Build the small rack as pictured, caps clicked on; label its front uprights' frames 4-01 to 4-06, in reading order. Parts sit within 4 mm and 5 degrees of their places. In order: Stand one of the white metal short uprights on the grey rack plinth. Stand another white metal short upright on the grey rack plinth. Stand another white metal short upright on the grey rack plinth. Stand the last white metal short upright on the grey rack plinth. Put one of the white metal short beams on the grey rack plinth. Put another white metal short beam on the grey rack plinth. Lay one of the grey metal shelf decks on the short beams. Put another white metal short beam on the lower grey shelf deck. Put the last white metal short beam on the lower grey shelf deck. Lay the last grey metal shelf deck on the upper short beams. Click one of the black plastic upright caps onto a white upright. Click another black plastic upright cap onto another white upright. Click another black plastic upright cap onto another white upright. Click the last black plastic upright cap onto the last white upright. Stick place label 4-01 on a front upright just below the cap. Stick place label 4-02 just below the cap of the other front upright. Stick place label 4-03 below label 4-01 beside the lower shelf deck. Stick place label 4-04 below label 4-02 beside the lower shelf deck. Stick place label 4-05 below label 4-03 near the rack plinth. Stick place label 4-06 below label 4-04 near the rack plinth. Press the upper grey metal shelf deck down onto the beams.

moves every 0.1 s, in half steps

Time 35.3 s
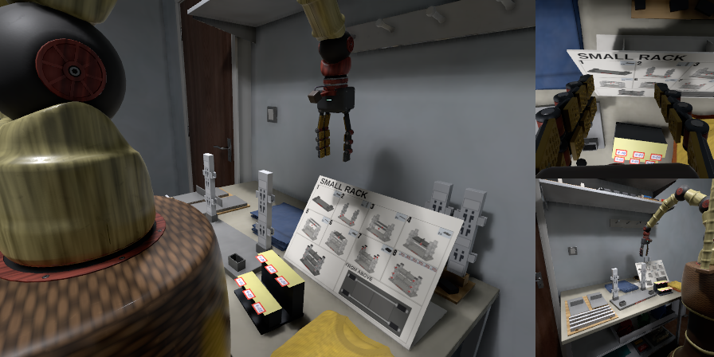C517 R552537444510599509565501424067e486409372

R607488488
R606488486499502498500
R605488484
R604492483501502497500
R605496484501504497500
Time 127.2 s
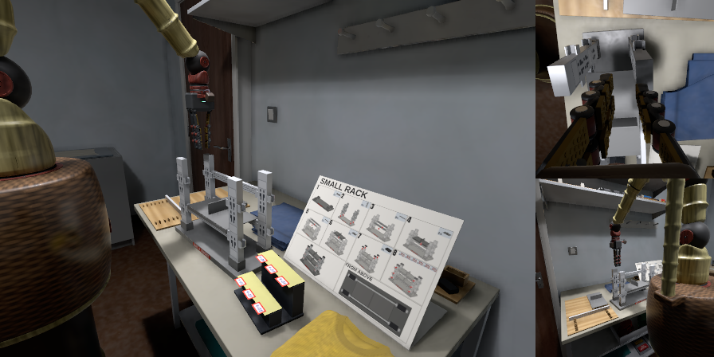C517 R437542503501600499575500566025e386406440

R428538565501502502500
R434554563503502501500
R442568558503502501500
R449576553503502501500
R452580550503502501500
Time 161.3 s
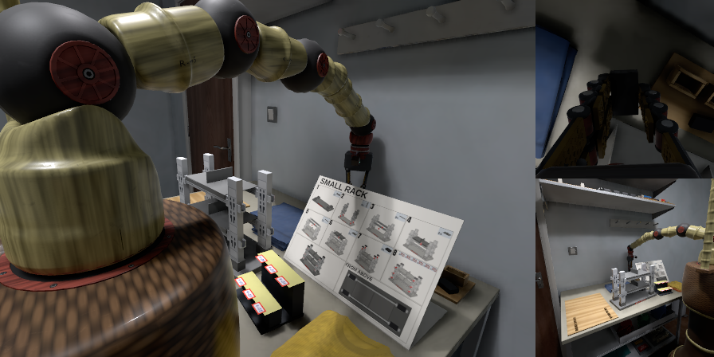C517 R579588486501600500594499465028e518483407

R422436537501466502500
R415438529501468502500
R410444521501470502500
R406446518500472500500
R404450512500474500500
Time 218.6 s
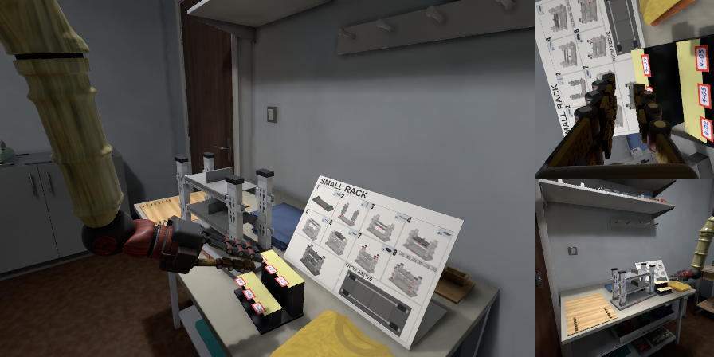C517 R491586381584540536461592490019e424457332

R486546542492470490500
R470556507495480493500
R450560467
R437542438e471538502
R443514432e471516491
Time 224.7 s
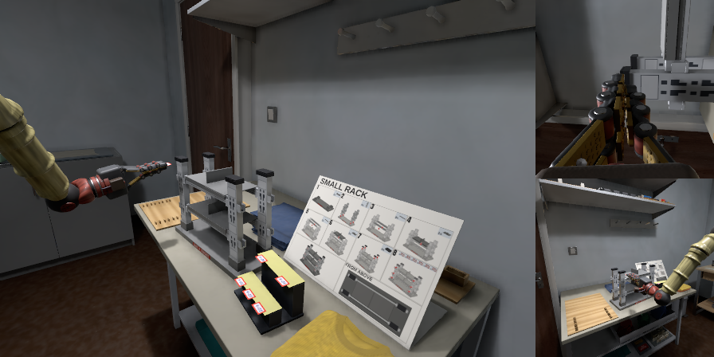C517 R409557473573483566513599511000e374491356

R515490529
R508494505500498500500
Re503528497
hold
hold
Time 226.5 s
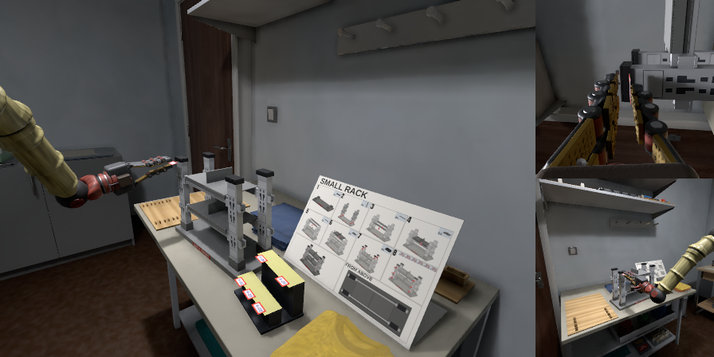C517 R411556477572483567512599511014e376493357

R514500510
R514508510
R509516507
R505516502495500504500
R505510502491500510500
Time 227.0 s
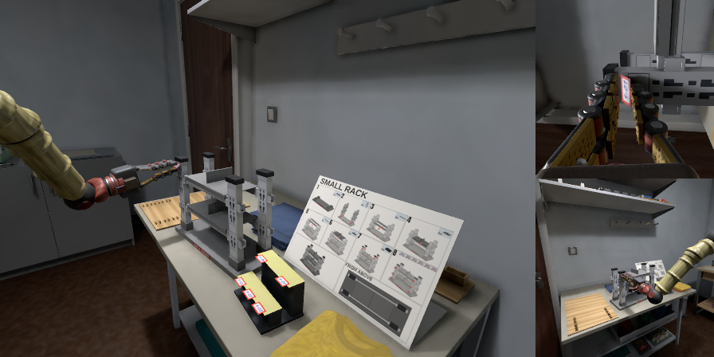C517 R414560480573486567510599509014e377497358

R507506502487500516500
R508508499482500520500
R507504502484500519500
R505502502488500515500
R508502504
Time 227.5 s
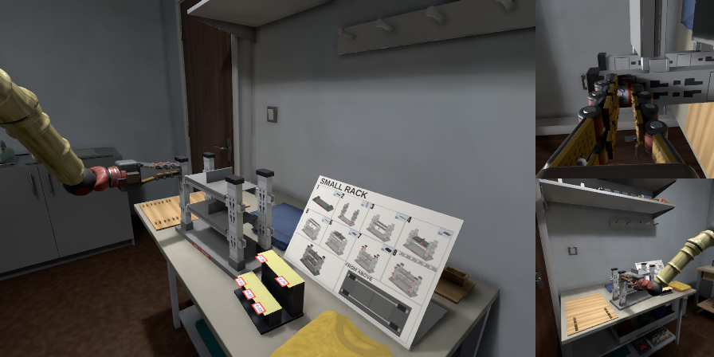C517 R416563482573505568496600497014e378488358

R508496505497500503500
R510496505
R508492505
R510496505
R508494505
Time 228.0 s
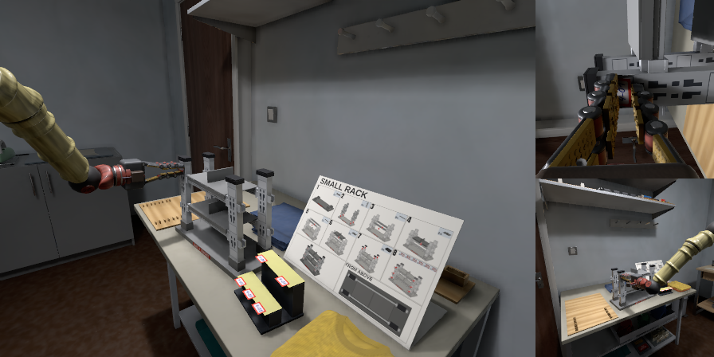C517 R418563484573506568495600496014e380488359

R508494504
hold
hold
hold
R504496500500500500504
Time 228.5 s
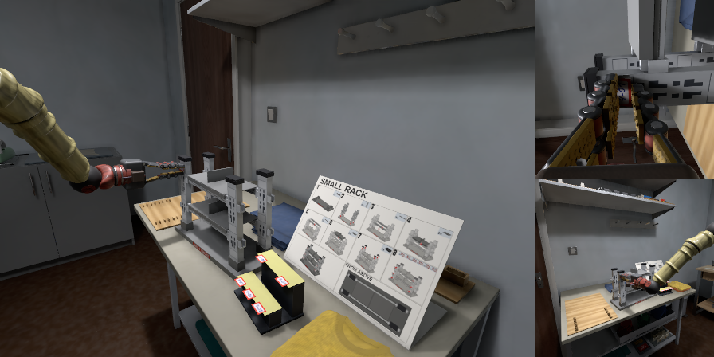C517 R419563484573506568495600496014e380488359

R504498500
hold
R506498500500500500508
R506500500
hold
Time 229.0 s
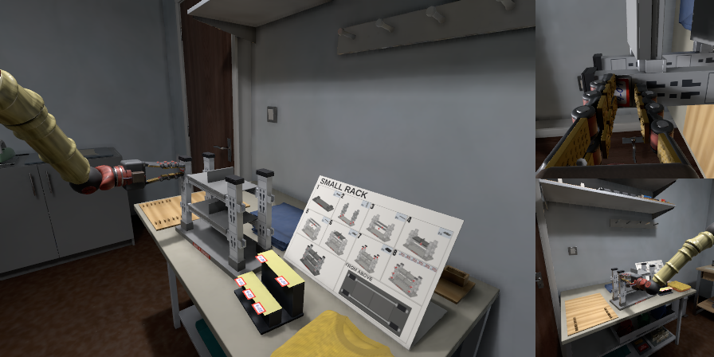C517 R419564484573506568496600496022e380489359

R504498499
hold
hold
hold
R491494486
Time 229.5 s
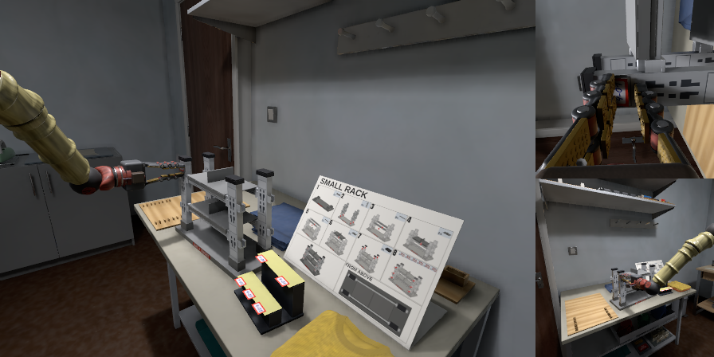C517 R418564484573506568496600496022e380490359

R478496470500500500497
R475500445499500503500
R484508423497502503500e485480476
R506516408498506505500
R527530405496508506500
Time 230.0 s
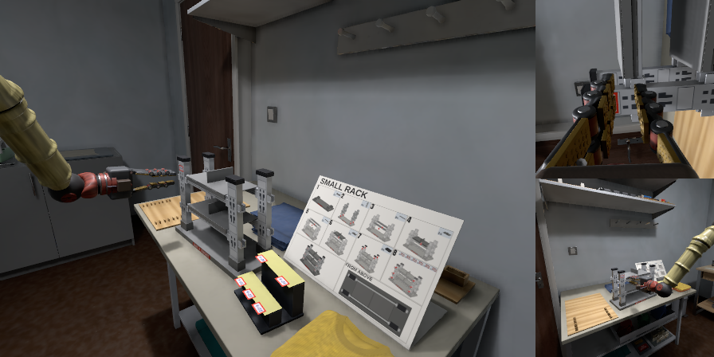C517 R416567467574510566492600494020e377481353

R540536406494508507500
R545538409495508508500
R547538408495508508500
R547538408494508507500
R548538410494508507500
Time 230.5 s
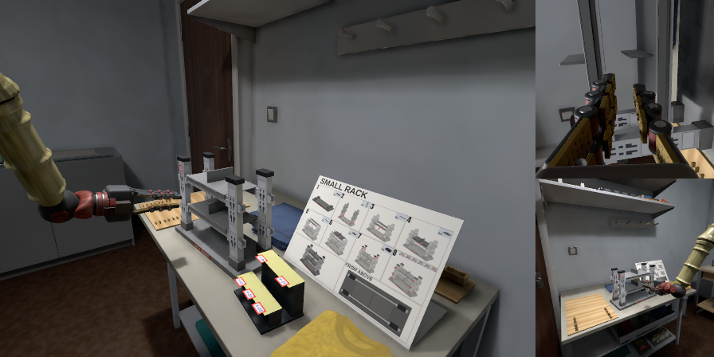C517 R428579443577519561485598489019e382474349

R551538413496508506500
R553540414496508506500
R556542415495508508500
R557540419495508508500
R557540419494506507500
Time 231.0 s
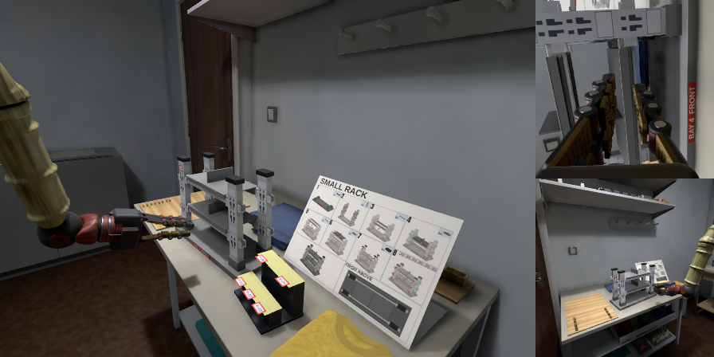C517 R443590421579527555477596485019e390473346

R557540419496506506500
R558540421496508506500
R558540421494506507500
R559540423494506507500
R562542426496506506500
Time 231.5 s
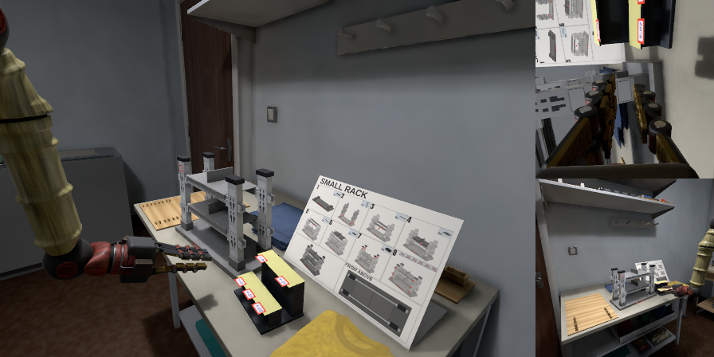C517 R459602400580534549471594482019e401476343

R564540436498506505500
R561536458497504503500
R554528484497502503500
R531514497
hold
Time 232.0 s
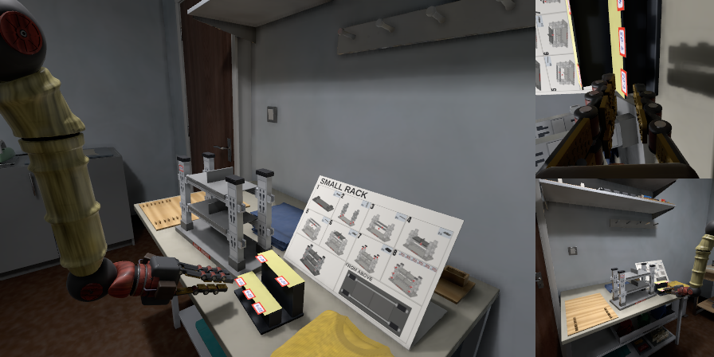C517 R473611393580538547468593481019e414482342

R499494496
R499494496
R501496497502502499500
R510502503505502492500
R519506510509500484500
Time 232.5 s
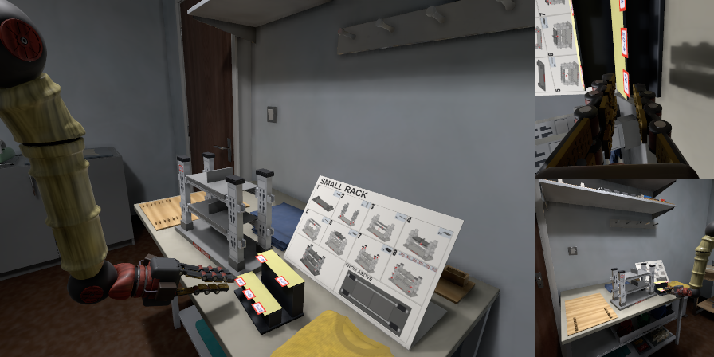C517 R474611394582533547471594483019e414484342

R521508511509500484500
R519504510508500486500
R515502507507498489500
R513502506505498492500
R508500504504500494500
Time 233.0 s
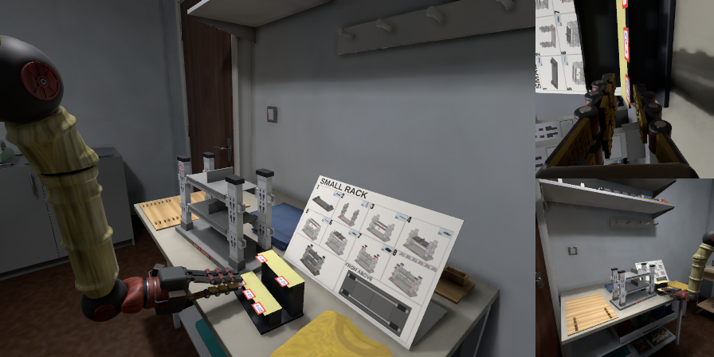C517 R478613397584521549482598489019e416495343

Re500514496
hold
R499494498500500500481
hold
hold
hold
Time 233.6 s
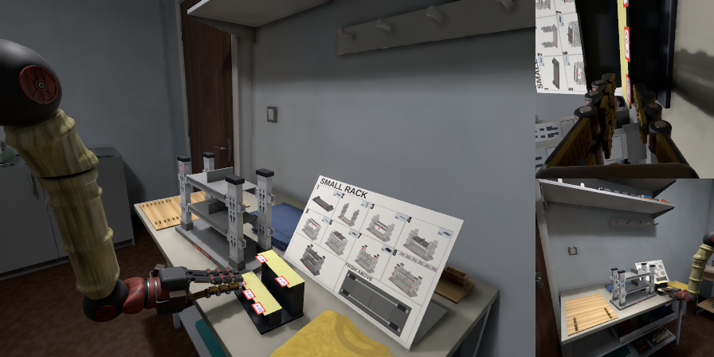C517 R479613398585521549482598489019e416496342

hold
hold
hold
hold
hold
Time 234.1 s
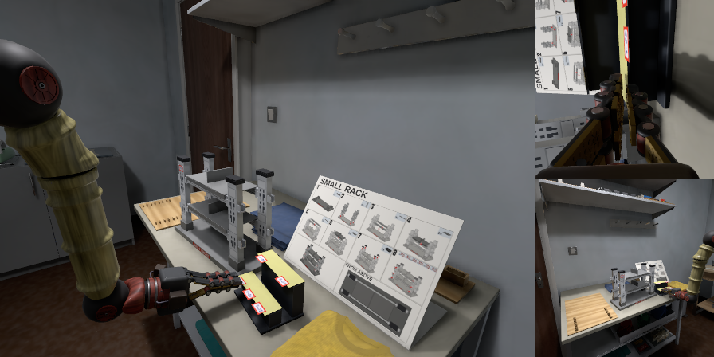C517 R479613398585521549482598489000e416497342

hold
hold
hold
R499494496
R488482492
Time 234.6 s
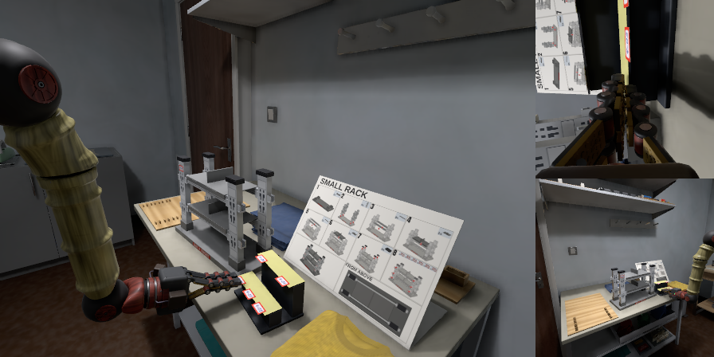C517 R478613397585521549482598489000e416496342

R475464486
R464438490503496497500
R456418497507494491500
R458406507510492486500
R464398518515490482500
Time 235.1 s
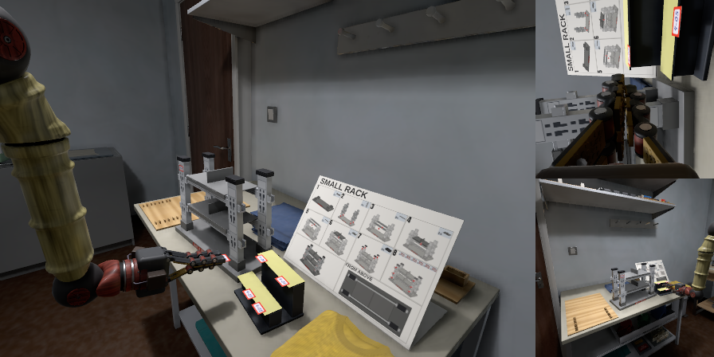C517 R468594397583513555489599493000e409484341

R479396523518486479500
R489396523518484474500
R492396531517486477500
R489396538515488482500
R489400545512490485500
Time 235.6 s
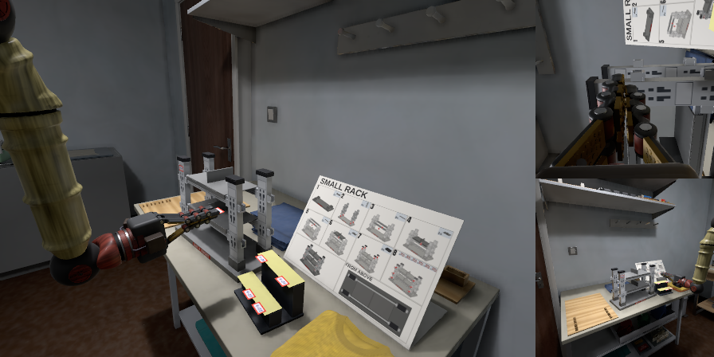C517 R464567406576490565507600507000e409473338

R491412546510492486510
R509434548507494491508
R524460542504496494500
R522480524
R508494505
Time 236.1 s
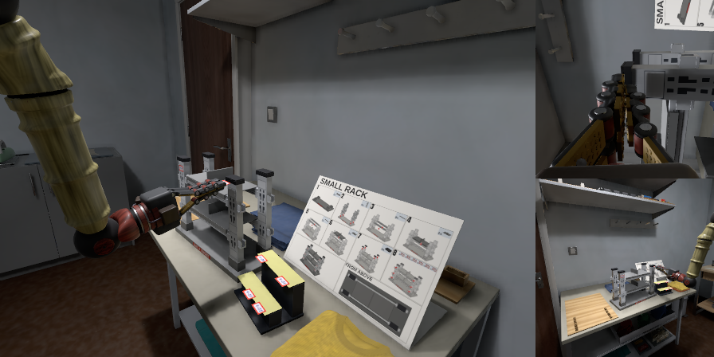C517 R467556417572483567513599511000e411468338

hold
R496494495
hold
hold
hold
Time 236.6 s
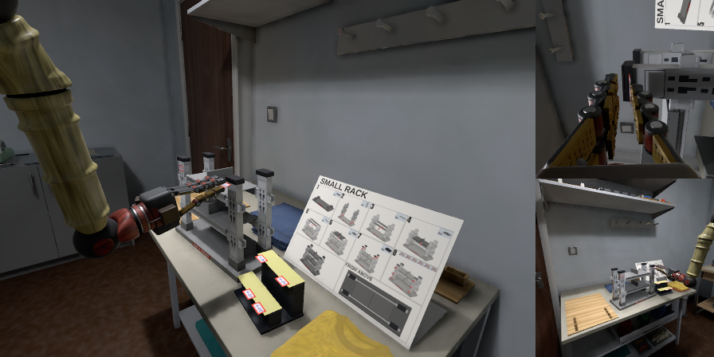C517 R467555416572483567513598512014e411468338

hold
hold
hold
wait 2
R499498496
hold
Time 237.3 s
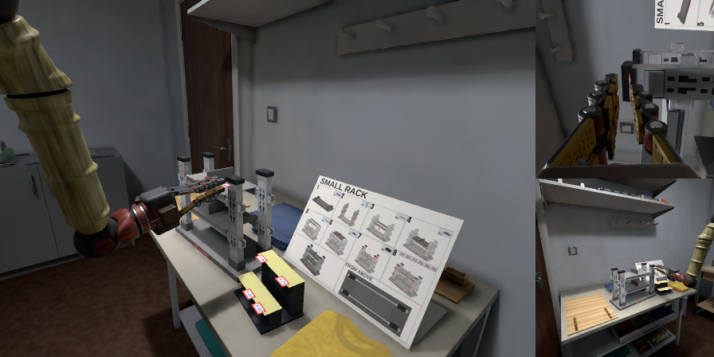C517 R467556416572483567513598512014e411468338

hold
hold
hold
R506498504
R513502512
R515510512
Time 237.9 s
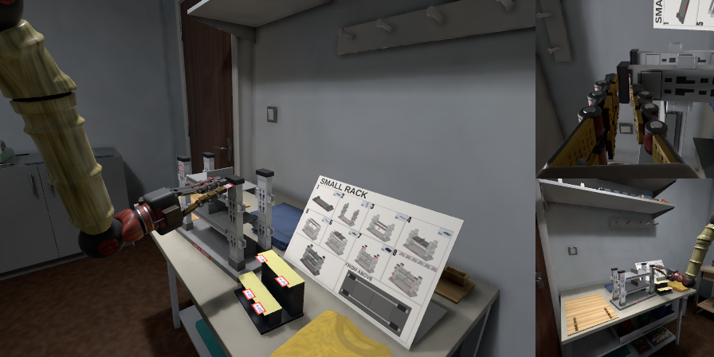C517 R469557419572483567513598512014e412469339

R511514507501500502500
R507516502496500506500
R505510502491500510500e500490496
R504508500485500516500e500474487
R507508502482500520500
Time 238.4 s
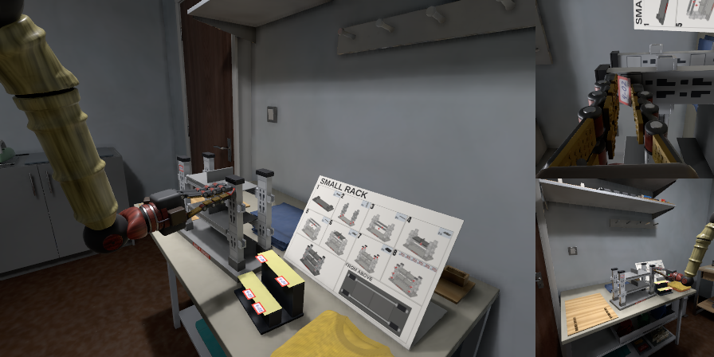C517 R471561420573495568504600503014e413468338

R506504504485500518500
R505506502488500513500
R506500504492500507500
R508496505
R510498505
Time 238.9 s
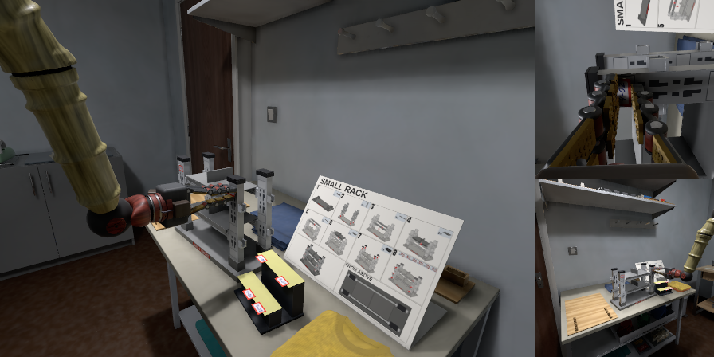C517 R473563422573506568496600496014e414461336

R510496505
R509494507
R508494505
R508494504
hold
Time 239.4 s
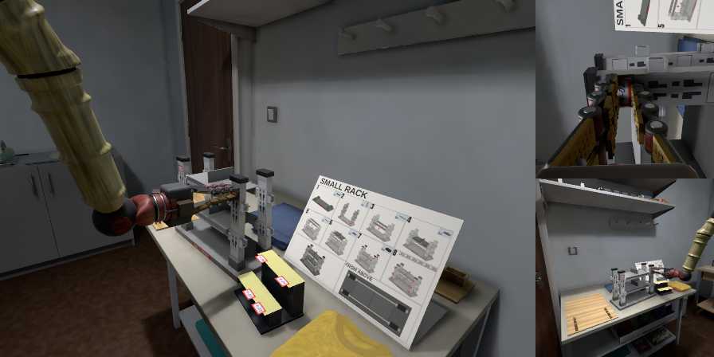C517 R474563423573506568496600496014e415462337

R505494502501500502500
hold
hold
R503496503500500500504
R503498501
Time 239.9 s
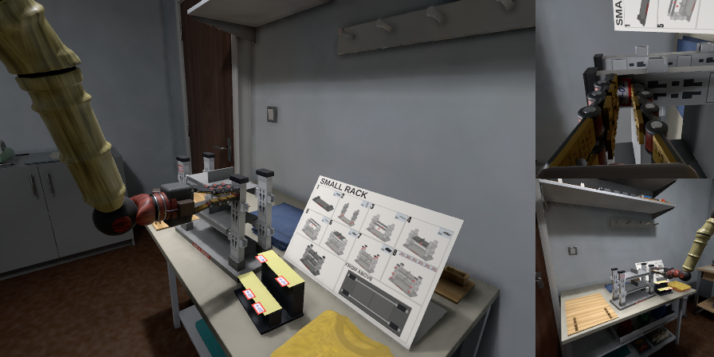C517 R475563424573506568495600495014e415462337

hold
hold
R504498500
hold
hold
hold
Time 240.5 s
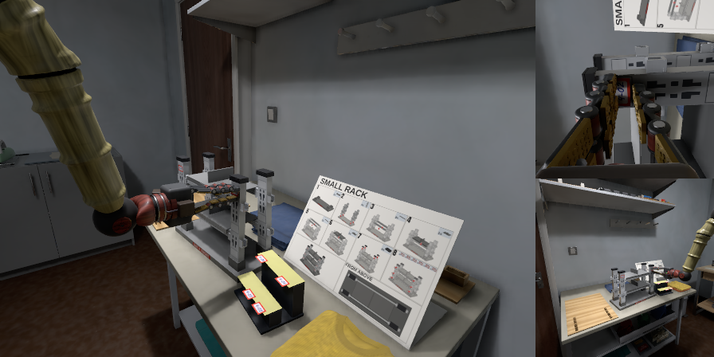C517 R475563424573506568495600496018e415462337

hold
R503498501500500500504
R503500501
hold
hold
hold
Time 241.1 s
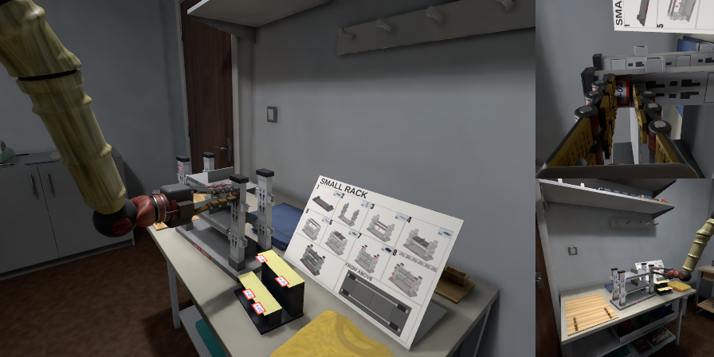C517 R474564424573506568496600496021e415463337

hold
hold
R489494487
R474496471501500502497
R468506448499502503500
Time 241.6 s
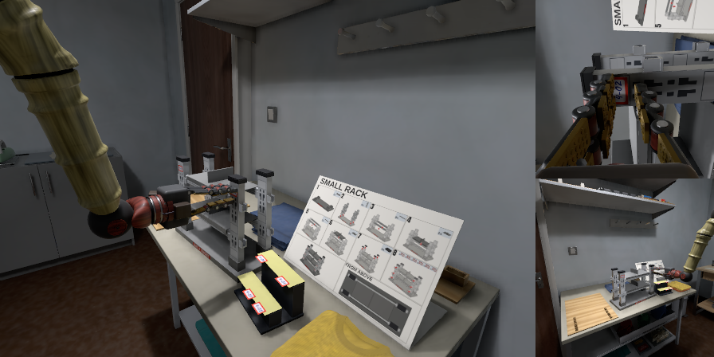C517 R472564421573507568495600496022e413462336

R472522429497504503500
R487542419496506506500
R503558416493508509500
R512566417492510512500
R516566417492512514500
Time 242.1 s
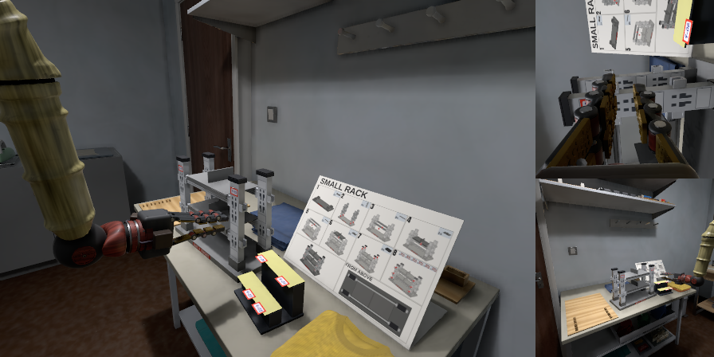C517 R470577401576516563488599491019e413464335

R516566417490512514500
R516566417490512514500
R521568420490512512500
R525570423490512512500
R529570429492510512500
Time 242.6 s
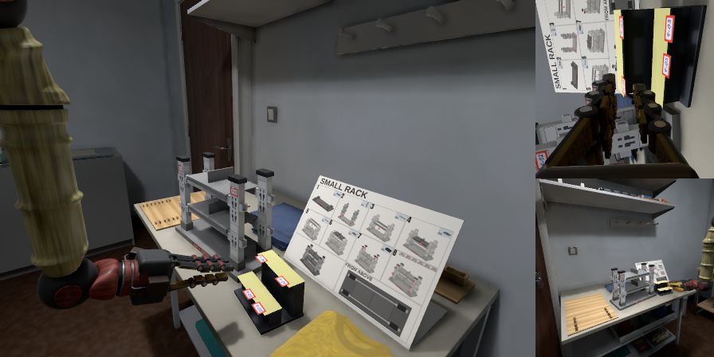C517 R475596380580531552474595484019e418471334

R534568436493508509500
R540558459494506507500
R543544484496504506500
R528522496
hold
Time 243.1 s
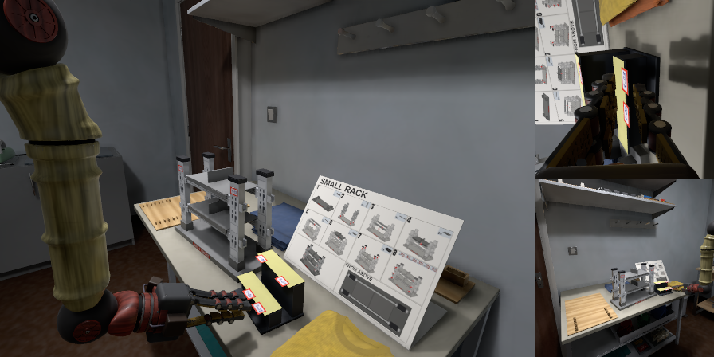C517 R485611371580538547468593481019e428481333

hold
hold
R508500504505500492500
R519506510509500484500
R523508511509500484500
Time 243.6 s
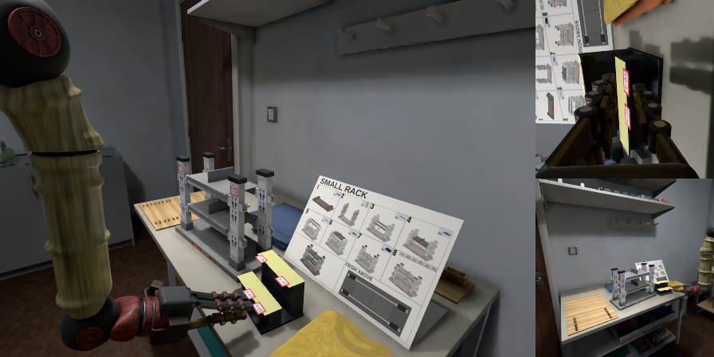C517 R487612372582531548473595484019e429486333

R521504509508500486500
R515504507508500488500
R513504506507500491500
hold
R502496499
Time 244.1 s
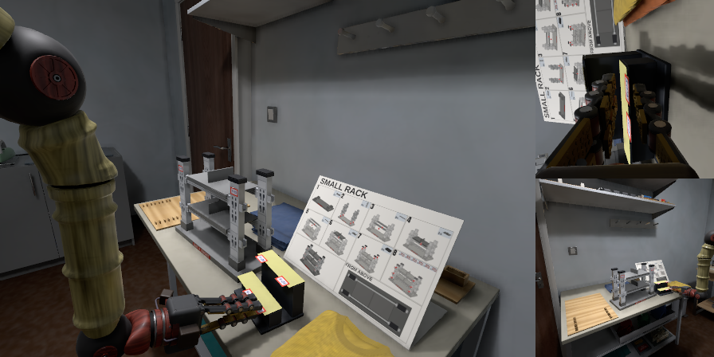C517 R491614375585521549482598490019e430495334

hold
R501496497500500500481
hold
R499498498
hold
